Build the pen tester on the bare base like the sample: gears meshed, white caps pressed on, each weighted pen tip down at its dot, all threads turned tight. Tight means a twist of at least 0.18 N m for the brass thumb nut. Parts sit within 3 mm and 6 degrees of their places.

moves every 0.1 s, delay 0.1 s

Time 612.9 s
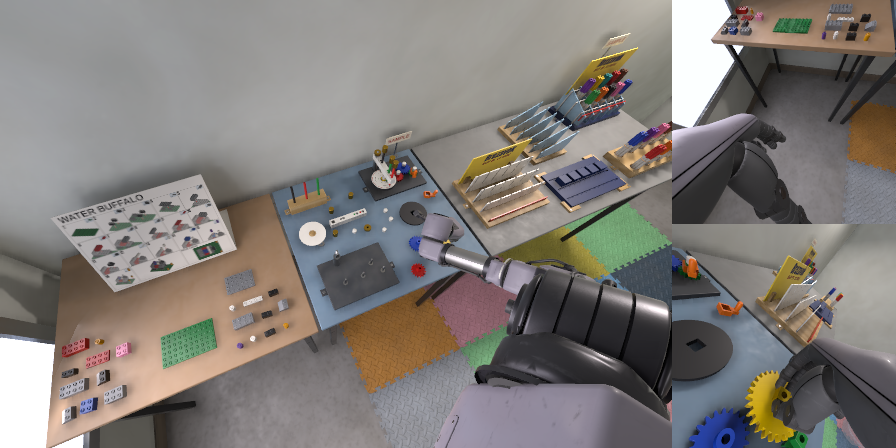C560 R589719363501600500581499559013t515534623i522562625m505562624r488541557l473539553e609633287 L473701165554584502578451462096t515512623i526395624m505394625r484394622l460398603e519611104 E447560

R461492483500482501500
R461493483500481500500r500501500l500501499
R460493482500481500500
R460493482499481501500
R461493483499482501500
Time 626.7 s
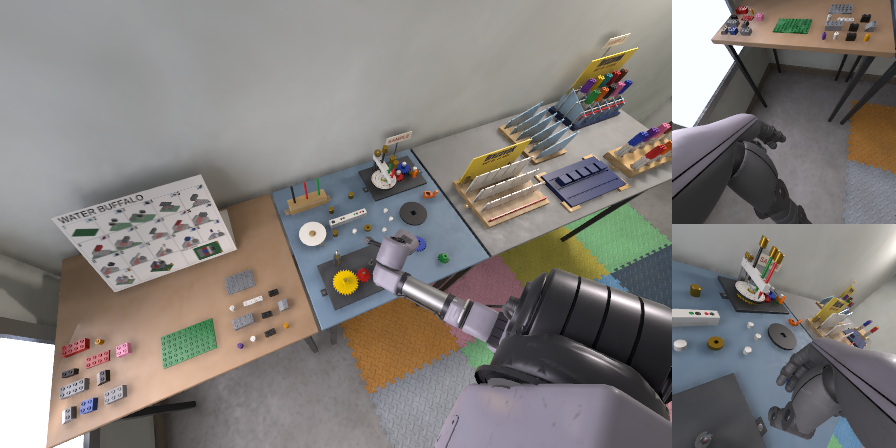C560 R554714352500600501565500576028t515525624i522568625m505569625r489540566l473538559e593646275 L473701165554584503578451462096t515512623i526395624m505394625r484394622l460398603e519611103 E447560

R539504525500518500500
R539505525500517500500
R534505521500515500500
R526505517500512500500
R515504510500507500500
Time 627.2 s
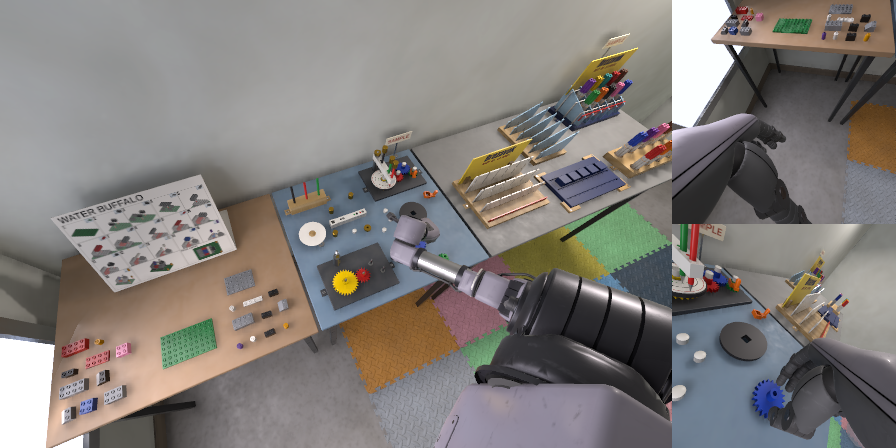C560 R573716364500600500585500553028t515525624i522568625m505569625r489540566l473538559e598640288 L473701165554584503578451462096t515512623i526395624m505394625r484394622l460398603e519611103 E447560

R506502504500503499500
hold
hold
R499508498
R500516496
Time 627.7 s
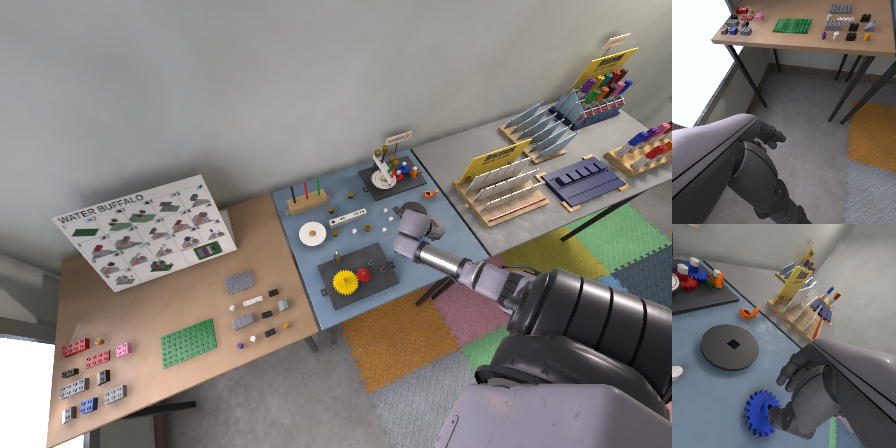C560 R576717366501600500587499550028t515525624i522568625m505569625r489540566l473538559e597640289 L473701165554584502578451462096t515512623i526395624m505394625r484394622l460398603e519611104 E447560

R499522496
R500521499
R500517500500500501500
R500511500
R500506500
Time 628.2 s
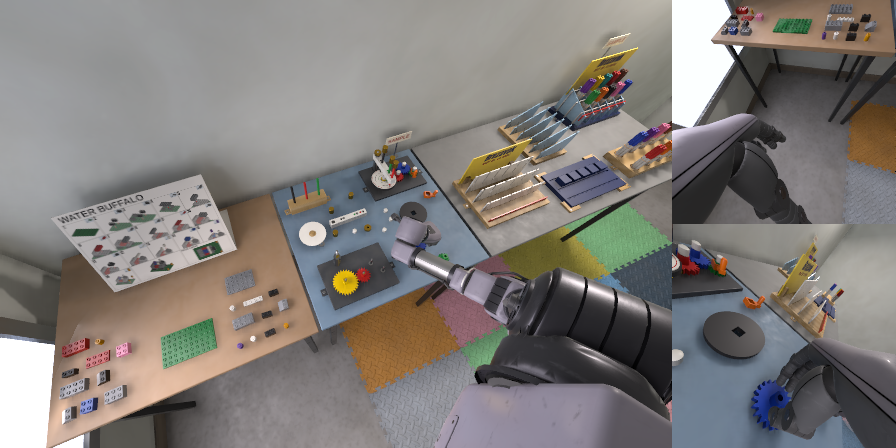C560 R576727365500600500587500550028t515525624i522568625m505569625r489540566l473538559e591644287 L473701165554584502578451462096t515512623i526395624m505394625r484394622l460398603e519611104 E447560

hold
hold
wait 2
R501499500m500499500
Rt500504500i500496500m500496500
Rt500507500i499493500m500492500
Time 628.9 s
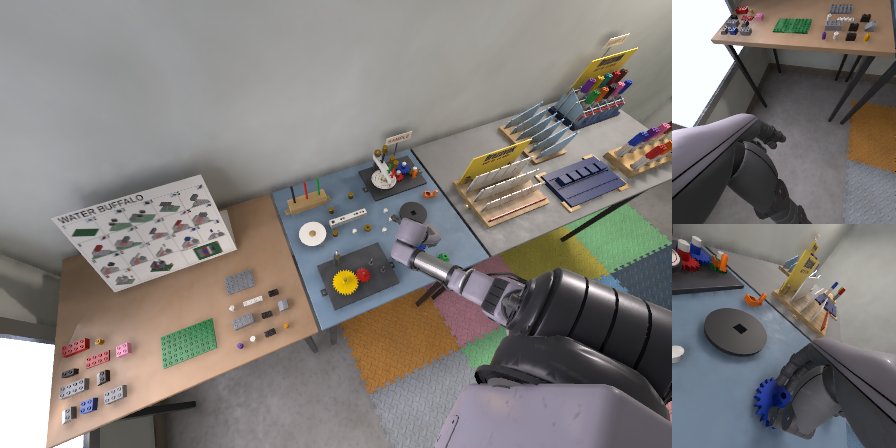C560 R576728365500600500587500550026t515526624i522567625m505567625r489540566l473538559e591644287 L473701165554584502578451462096t515512623i526395624m505394625r484394622l460398603e519611103 E447560

Rt500509500i500496500m500496500
Rt500503500i500496500m500496500
Rt500502500i500496500m500497500
Ri500499500m500499500
Rt501510497i500496498m500496498r500501498l500500499
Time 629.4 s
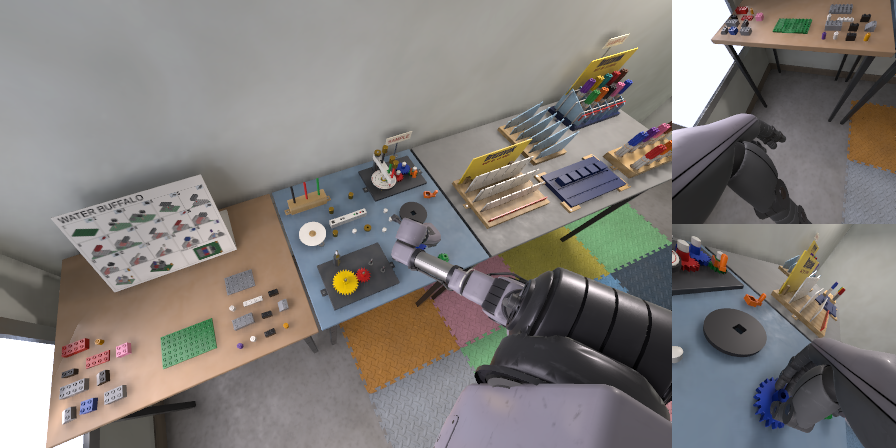C560 R576728365500600500587500550014t515532624i522561625m505561625r489540566l473538559e591644287 L473701165554584502578451462096t515512623i526395624m505394625r484394622l460398603e519611103 E447560

Rt502518494i499493497m500493496r500500497l500500497
R499499500t502519493i499492497m500492496r500500497
R492493497i499491497m500491496r500500497l500500498
R482486492r500500497l500500498
R470482486r500500497l500500498
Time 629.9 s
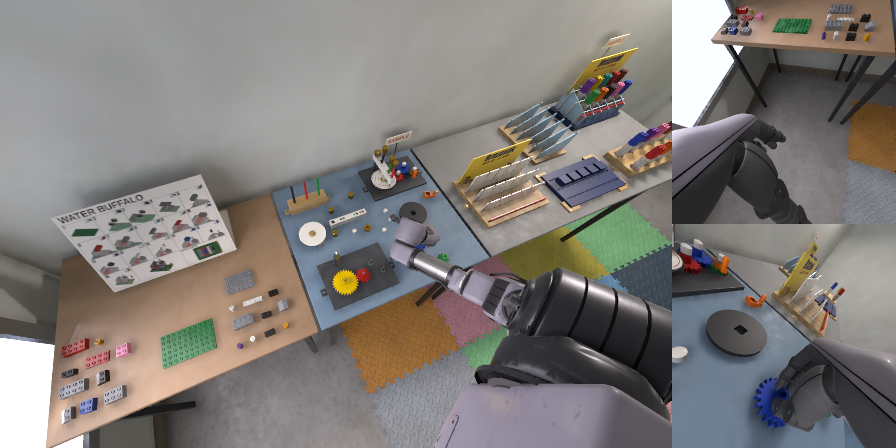C560 R573725363500600500587500550009t515536623i522560624m505560624r489540561l473538556e591644286 L473701165554584502578451462096t515512623i526395624m505394625r484394622l460398603e519611104 E447560

R462482483r500501497l500500498
R458484482500501500500
R456484481r500501497l500501498
R456485481
R457487481500501500500
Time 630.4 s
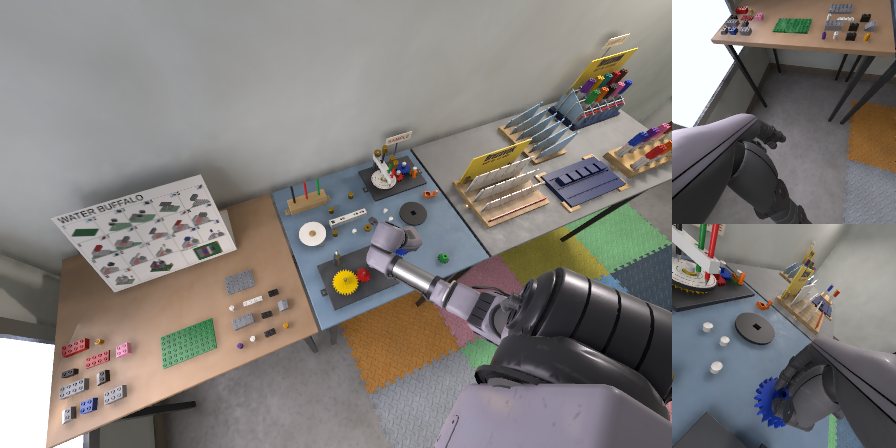C560 R552716354500600500587500549009t515536623i522560624m505560624r488541557l473539553e580650279 L473701165554584502578451462096t515512623i526395624m505394625r484394622l460398603e519611104 E447560

R456489481r500501499l500501498
R456491481
R461495483
R470498487499501500500
R484500493
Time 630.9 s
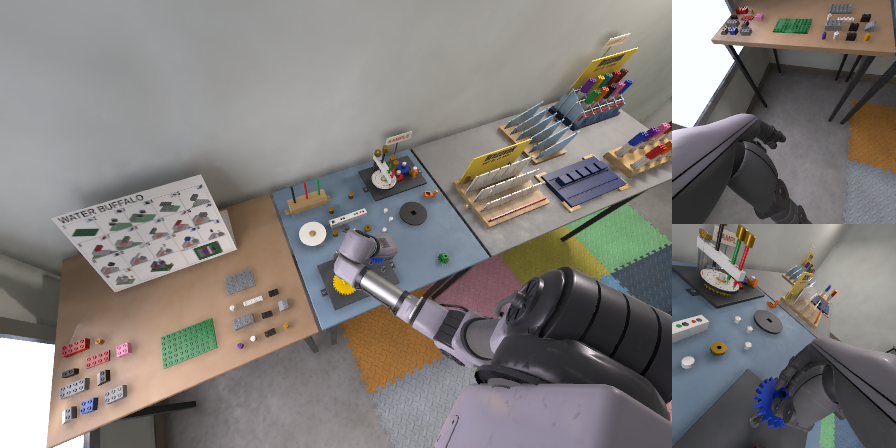C560 R532712345500600500588500548009t515536623i522560624m505560624r488542556l472539551e563654271 L473701165554584502578451462096t515512623i526395624m505394625r484394622l460398603e519611104 E447560

R494500498500500500500
hold
hold
hold
hold
R501500500
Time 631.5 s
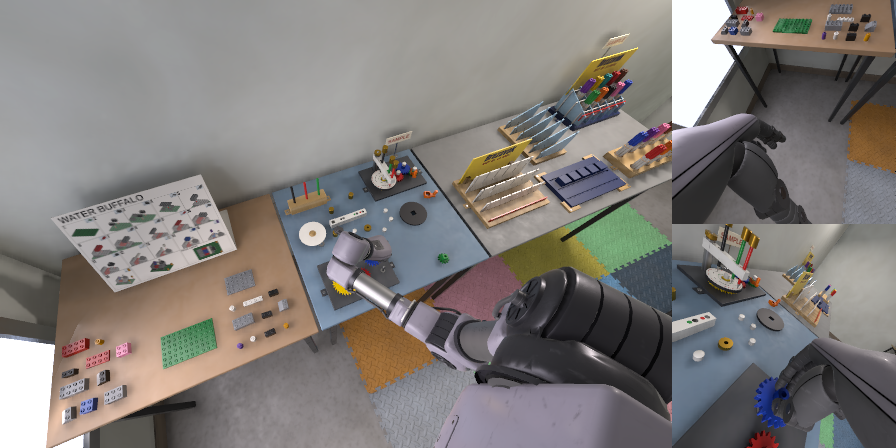C560 R530712345500600500588500548009t515536623i522560624m505560624r488542556l472539551e561654271 L473701165554584502578451462096t515512623i526395624m505394625r484394622l460398603e519611104 E447560

R501500501
R501500501
hold
hold
R499503498501504498500
R498506497502507497500
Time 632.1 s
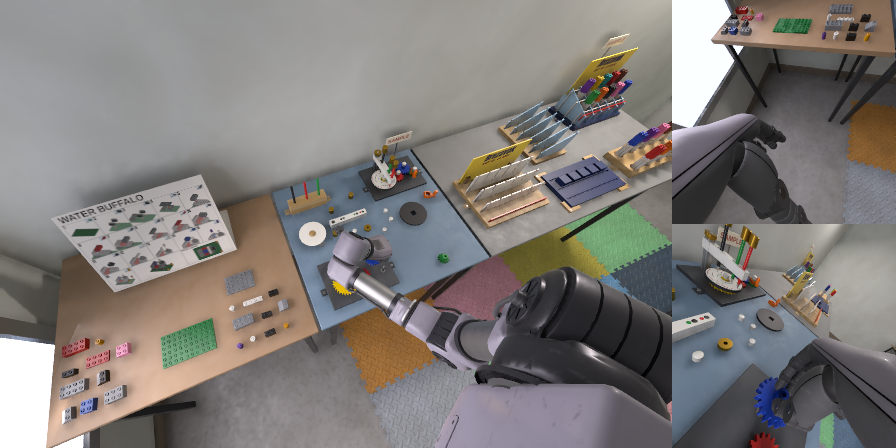C560 R531713345501600501589499546009t515536623i522560624m505560624r488542556l472539551e561654271 L473701165554584502578451462096t515512623i526395624m505394625r484394622l460398603e519611103 E447560

R497507497502506498500
R499507499
R501507500
R501506500
R500508500
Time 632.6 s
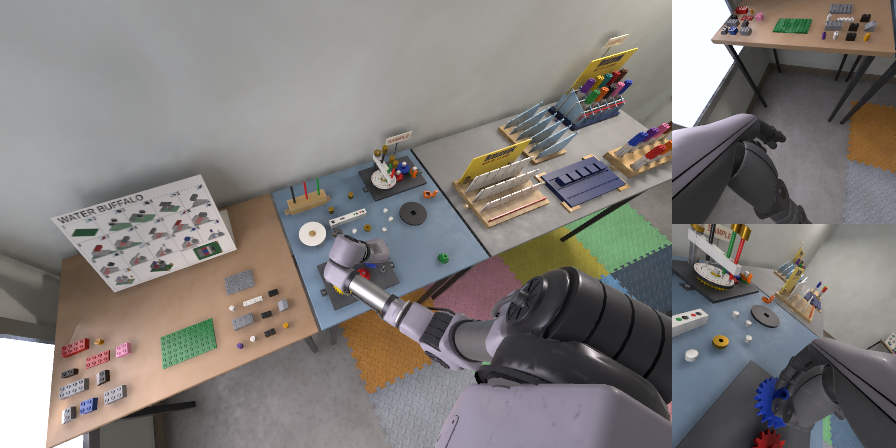C560 R530716344503600502591496541009t515536623i522560624m505560624r488542556l472539551e558654271 L473701165554584502578451462096t515512623i526395624m505394625r484394622l460398603e519611104 E447560

R500512500
R500515500
R500516500
R500513500
R500509500
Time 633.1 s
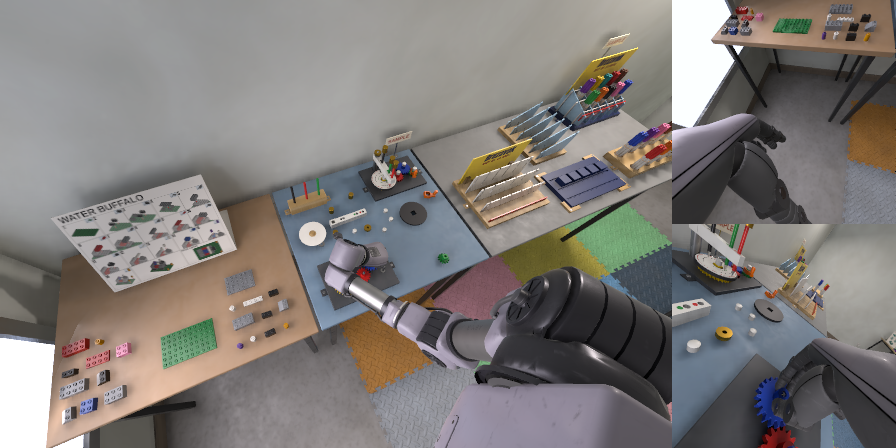C560 R530723344503600502591496541009t515536623i522560624m505560624r488542556l472539551e556654272 L473701165554584502578451462096t515512623i526395624m505394625r484394622l460398603e519611104 E447560

R500505500
hold
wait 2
Rt500508498i500495499m500496499
R501501499500501500500t500501500i500499500m500499500
Rt500499500i500501500m500501500
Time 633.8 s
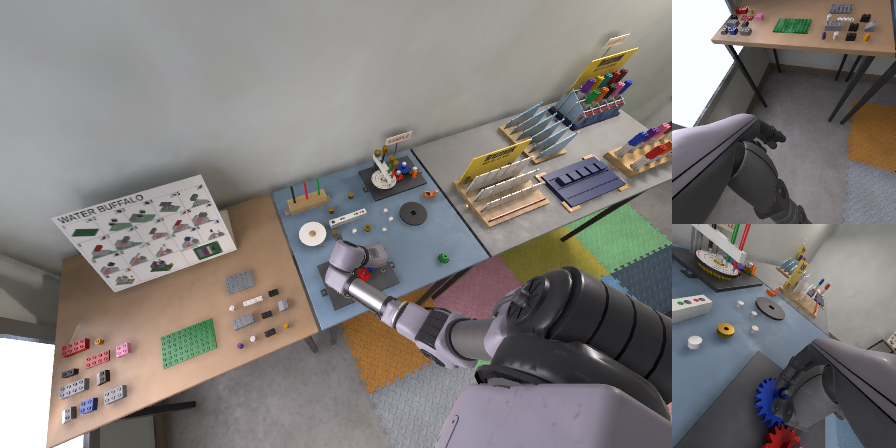C560 R530724344503600502591496541010t515535623i522561625m505560625r488542556l472539551e556654272 L473701165554584502578451462096t515512623i526395624m505394625r484394622l460398603e519611104 E447560

R500501500500500500500
Rt500500499i500501500m500501500
R500500500t500499500i500501500m500501500
Rt500497500i500504500m500504500
R500498500t500497500
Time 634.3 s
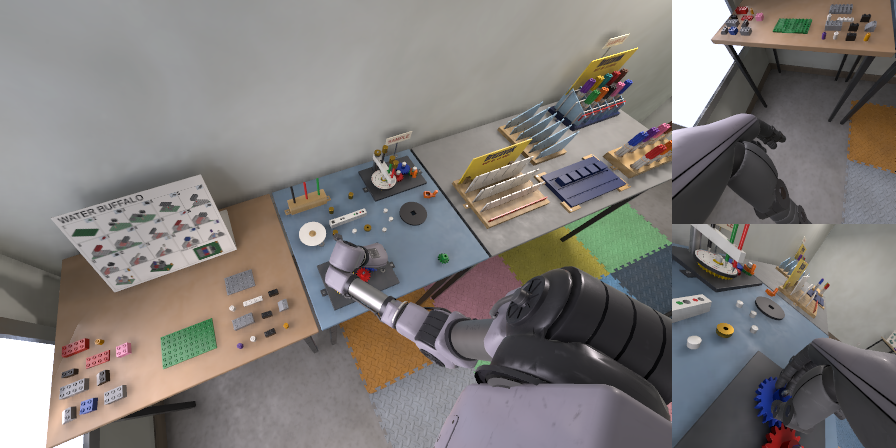C560 R530724344503600502591496541016t515533623i522563625m505563625r488542556l472539551e556654272 L473701165554584502578451462096t515512623i526395624m505394625r484394622l460398603e519611104 E447560

R500490500i500502500m500502500
R503481500t500497500m500501500r500499503l500499503
R516478502500501500500t500495501i500502500m500503500r500498506l500499504
R531480504500503500500t500495501i500503500r500498506l500499505
R544486505499505500500m500502501r500499506l500499505
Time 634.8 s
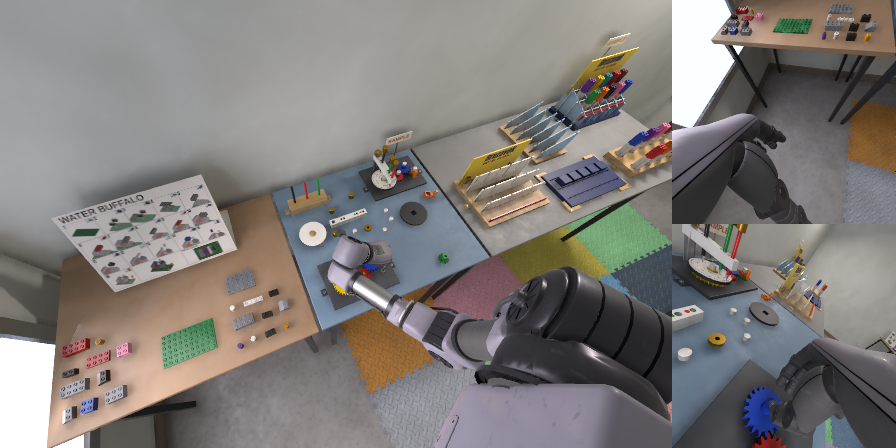C560 R536716345503600502592497539026t515527624i522567625m505568625r489540561l473538555e564654272 L473701165554584502578451462096t515512623i526395624m505394625r484394622l460398603e519611103 E447560

R549491505499505501500m500501501r500500504l500499504
R551495505499505501500r500500503
R552497505500506500500t500499500
R552499506500506500500l500500501
R551501506500505501500
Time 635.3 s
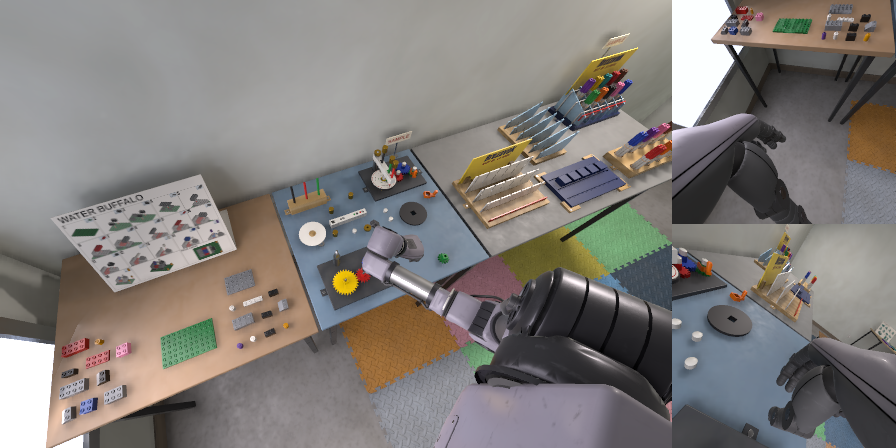C560 R562714347502600501595498530029t515525624i522568625m505569626r489540566l473537559e588648277 L473701165554584503578451462096t515512623i526395624m505394625r484394622l460398603e519611103 E447560

R552502506499505501500
R552503505499506500500
R550504505499506500500
R550505505500505500500
R545506505500504500500
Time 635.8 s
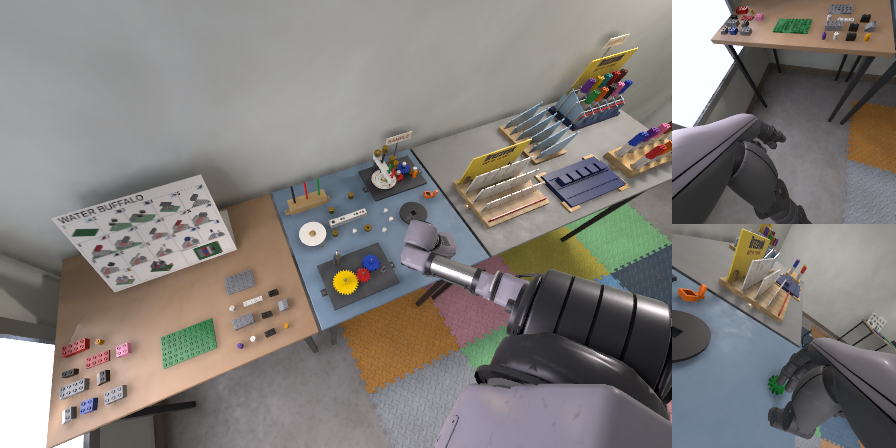C560 R588716350501600500598499521029t515525624i522568625m505569626r489540566l473537559e609634285 L473701165554584503578451462096t515512623i526395624m505394625r484394622l460398603e519611103 E447560

R535505504500504501500
R519503502
R507501501
hold
hold
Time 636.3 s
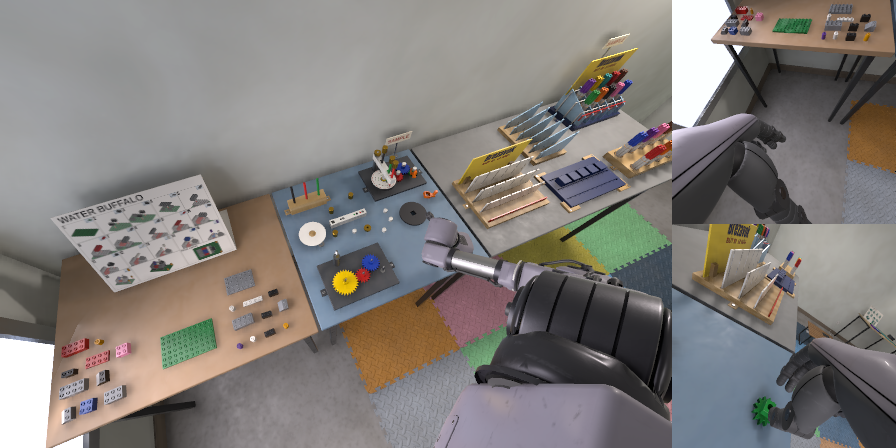C560 R597717351500600500598500518029t515525624i522568625m505569626r489540566l473537559e614628288 L473701165554584502578451462096t515512623i526395624m505394625r484394622l460398603e519611103 E447560

R500500500
hold
R500505499
R501512497500499499500
R501519496
R500522498
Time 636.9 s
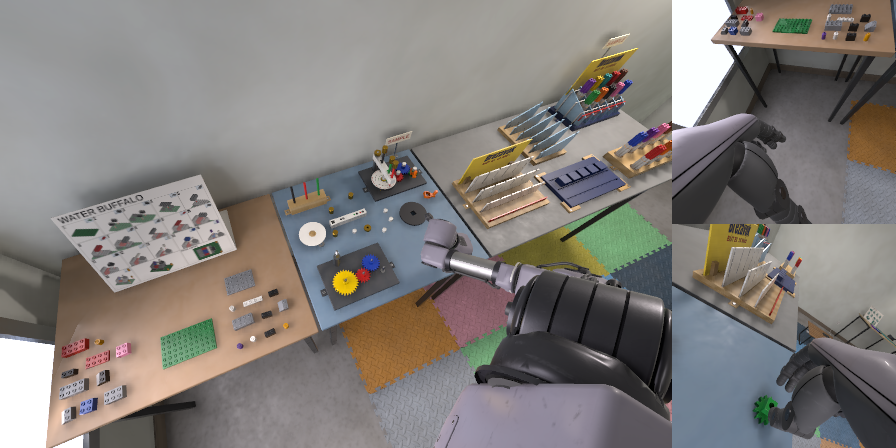C560 R598720350501600500598499519029t515525624i522568625m505569626r489540566l473537559e611632285 L473701165554584502578451462096t515512623i526395624m505394625r484394622l460398603e519611104 E447560

R500519500500500500500
R500514500
R500509500
hold
hold
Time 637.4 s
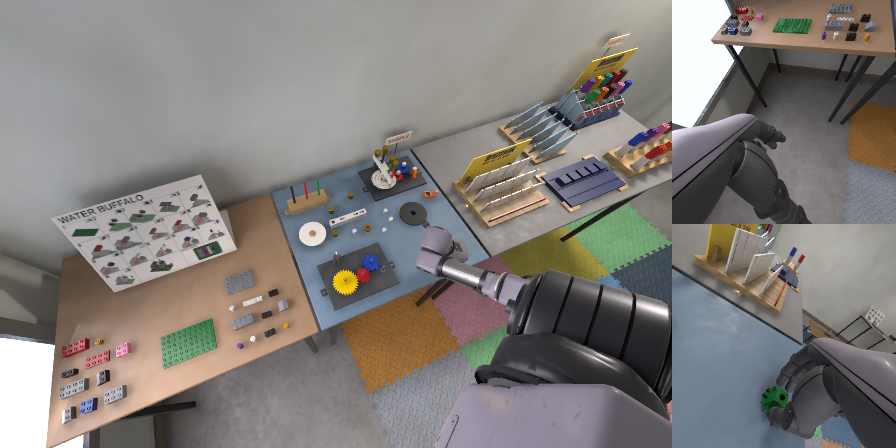C560 R598728350501600500598499518029t515525624i522568625m505569626r489540566l473537559e606637284 L473701165554584502578451462096t515512623i526395624m505394625r484394622l460398603e519611104 E447560

hold
hold
Rt500503501i500499501m500496500
Rt500506501i500495501m500494500
Rt500505500i499494500
Rt500506500i499494500m500494500
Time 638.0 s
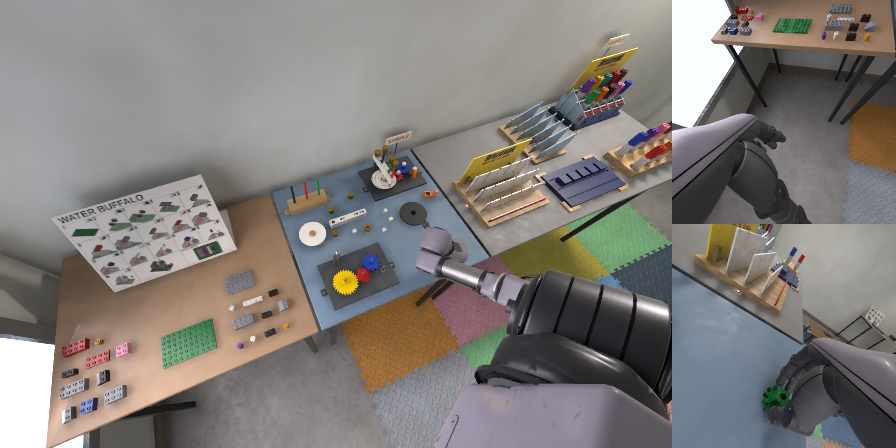C560 R598728350501600500598499519021t515529625i522566626m505564626r489540566l473537559e606636284 L473701165554584502578451462096t515512623i526395624m505394625r484394622l460398603e519611104 E447560

Rt500504499i500498499m500498499
Rt501509498i500497499m500497498r500500499l500500499
R497497499500498500500t501509497i500497499m500497498r500500497l500500498
R490492498500494500500t501510497i500494498m500495498l500500497
R483488496500490500500t501510497i499493498m500494498r500500497
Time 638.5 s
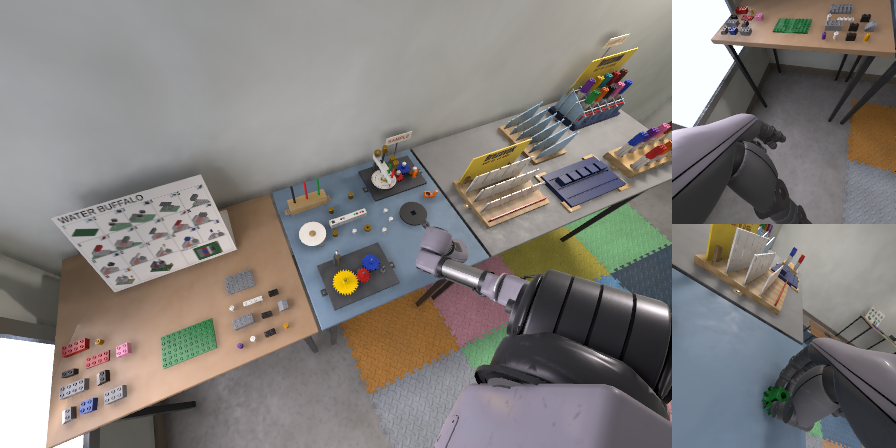C560 R597727350501600500598499520014t515533624i522563625m505562625r489540564l473537558e607636283 L473701165554584502578451462096t515512623i526395624m505394625r484394622l460398603e519611103 E447560

R477488495500486500500t501511497r500501497l500500498
R474490494500483500500t501512496i499493498m500494498l500501498
R473491494500482500500t501514496m500493498r500501498
R474492494500482500500
R473492494500482501500t501516495i499492498m500492497r500501498l500501498
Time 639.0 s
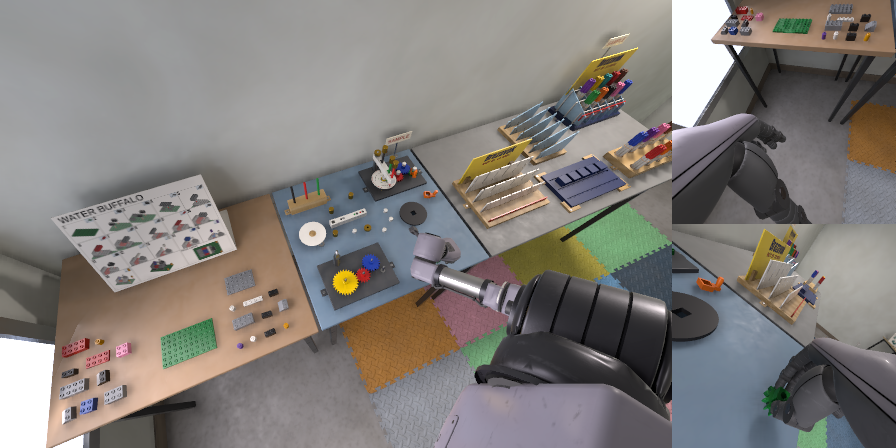C560 R585721347501600500589499546013t515533624i522562625m505561625r488541560l473538555e607637276 L473701165554584502578451462096t515512623i526395624m505394625r484394622l460398603e519611104 E447560

R474492494500482500500
R473492494500482500500t502518494i499490497m500491496r500501498l500501498
R473493494500482500500t502517494i499491497r500501498l500501498
R474493494500482501500t502516494m500492496
R473493495500482501500t502515495i499492497m500493497r500500499
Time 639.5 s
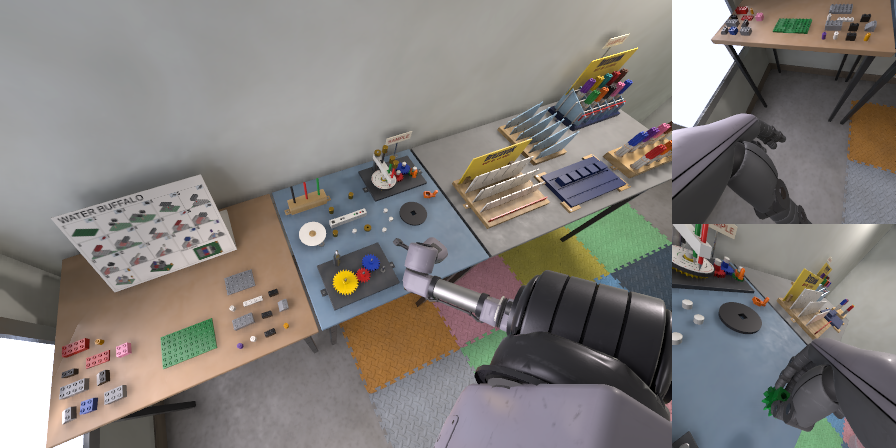C560 R571717344501600501570499572013t515533624i522561625m505561625r488543557l472540552e606640269 L473701165554584502578451462096t515512623i526395624m505394625r484394622l460398603e519611104 E447560

R473493495500482500500
R472494495500482500500t502516495r500500499
R473494494500482500500
R474495494500483501500t502517494i499491497m500492496
R473495494500482501500
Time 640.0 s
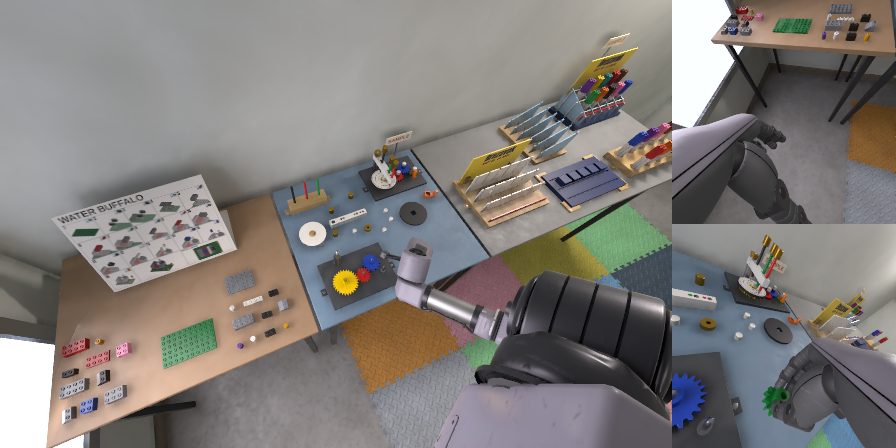C560 R557714341501600501543499590013t515533624i522561625m505561625r488543556l472540551e602642263 L473701165554584502578451462096t515512623i526395624m505394625r484394622l460398603e519611104 E447560

R473496494499482500500
R473496494500482500500t502518494m500492497
R474498494500484500500l500500499
R477500495500486501500t502519494
R483501497500489501500t502518494
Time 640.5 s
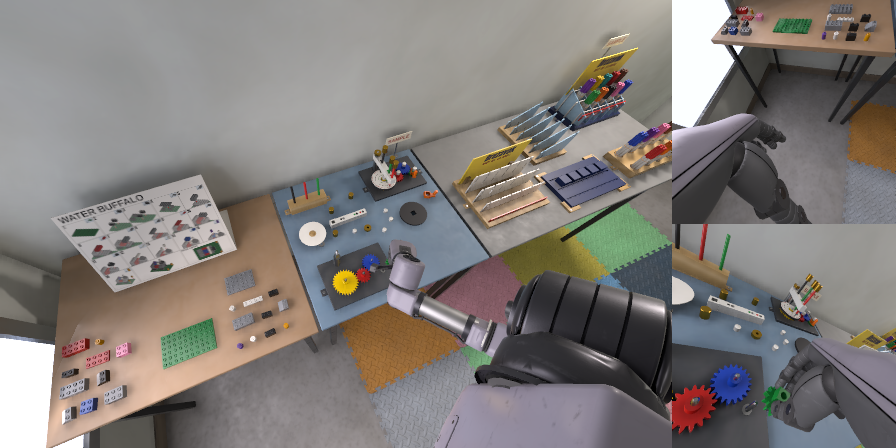C560 R544712338501600500515500599013t515533624i522561625m505561625r488543556l472540551e597645258 L473701165554584502578451462096t515512623i526395624m505394625r484394622l460398603e519611104 E447560

hold
hold
hold
R501504499499501501500t502516495
R501508499498501501500
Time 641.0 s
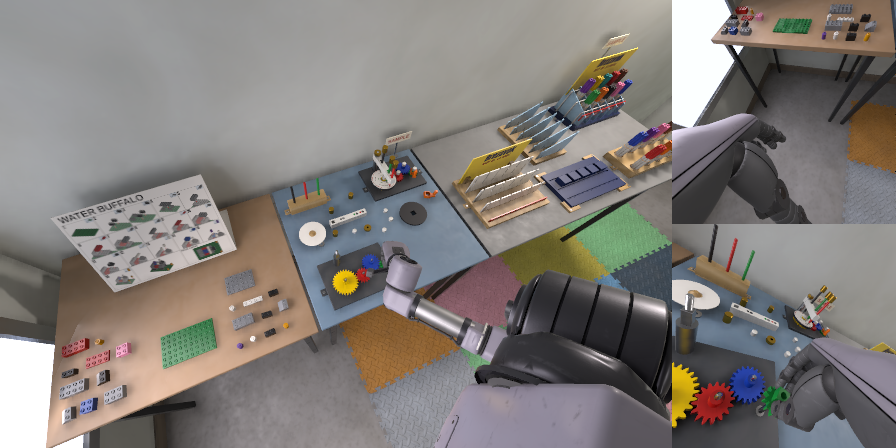C560 R541713338500600500508500600013t515533624i522561625m505561625r488543556l472540550e597645258 L473701165554584502578451462096t515512623i526395624m505394625r484394622l460398603e519611104 E447560

R501509499499501501500
R500508500i499492498m500493497
R500509499
R500511500
R501515500t502515495
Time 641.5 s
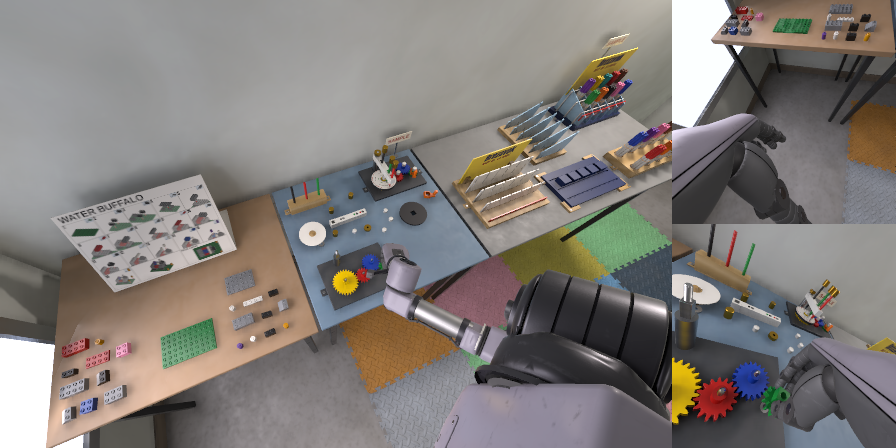C560 R541717337499600499509501600013t515533624i522561625m505561625r488543556l472540550e595646258 L473701165554584502578451462096t515512623i526395624m505394625r484394622l460398603e519611104 E447560

R500516500
R500515500t501514496
R500511500i499493498m500494498
R501506499t501513496
R500502499
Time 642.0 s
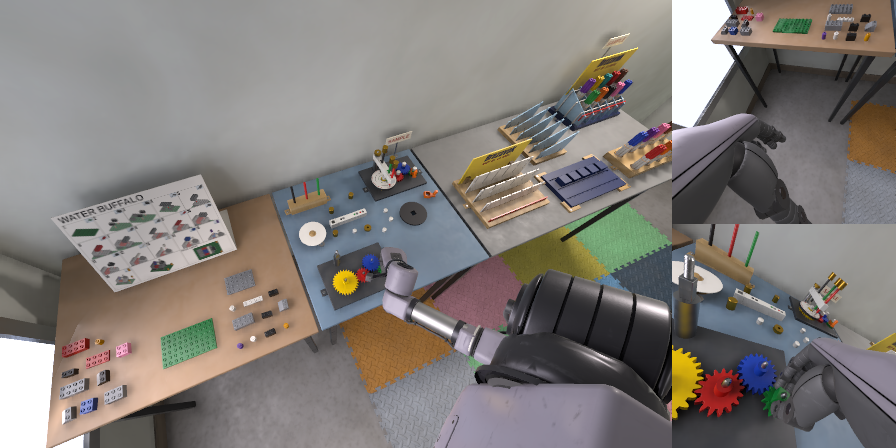C560 R541724338499600499509501600013t515533624i522561625m505561625r488543556l472540550e593647258 L473701165554584502578451462096t515512623i526395624m505394625r484394622l460398603e519611104 E447560

Rt501512496
hold
Rt501511497
hold
hold
hold
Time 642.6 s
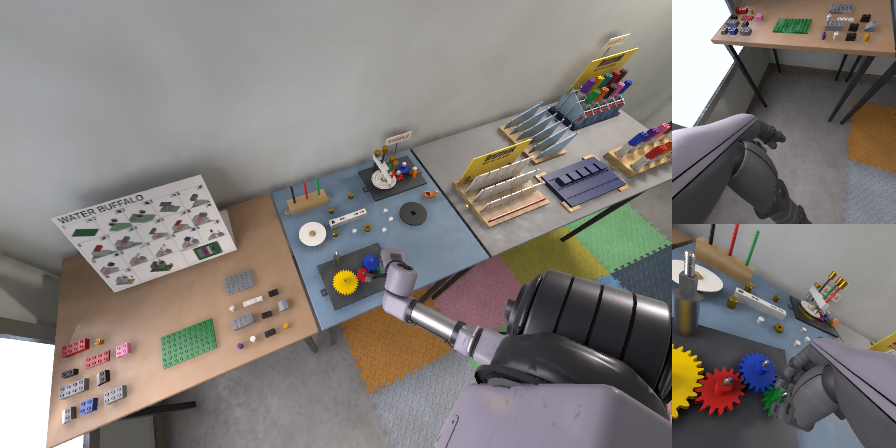C560 R541724337499600499509501600014t515533624i522561625m505561625r488543556l472540550e593647258 L473701165554584502578451462096t515512623i526395624m505394625r484394622l460398603e519611103 E447560

R500500499
Ri500494498m500494498
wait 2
Rt501505499i500497499m500497499
Rt500499500i500499500m500499500
Ri500501500m500501500
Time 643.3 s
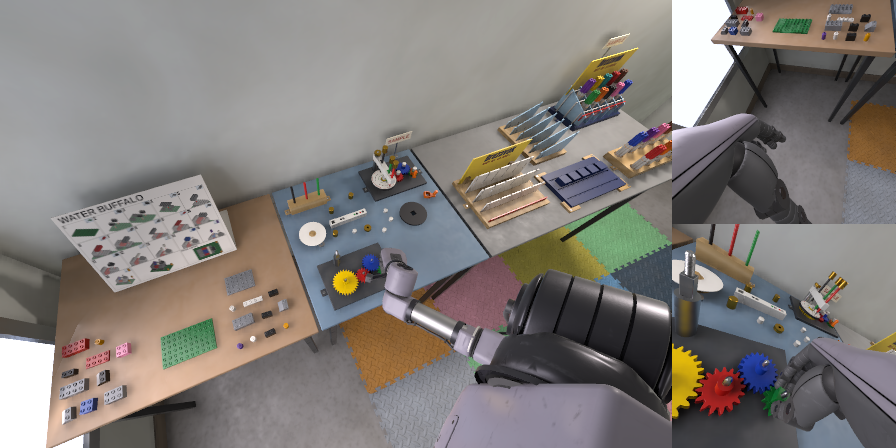C560 R541724337499600499509501600014t515532625i522562625m505561626r488543556l472540550e593647258 L473701165554584502578451462096t515512623i526395624m505394625r484394622l460398603e519611103 E447560

hold
Rt500499500i500501500m500501500
Ri500501500m500501500
Rt500495500i500505500m500505500
R500498500t500499500i500501500m500502500r500499503l500499503
R501489501t500497500i500503500m500504500r500498504
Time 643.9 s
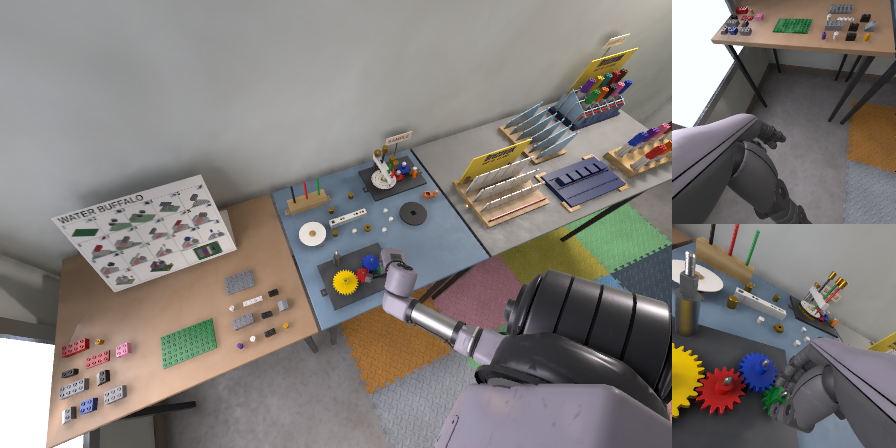C560 R541724337499600499509501600022t515529625i522566626m505566626r488543556l472540551e593647257 L473701165554584502578451462096t515512623i526395624m505394625r484394622l460398603e519611103 E447560

R503480505t500495500i500505500m500505500r500498506l500499504
R509476520500499501500t500492500i501507500m500507500r500499505l500499505
R516476536500499502500r500499505
R520476547500499502500l500499504
R519476548500499502500r500500503
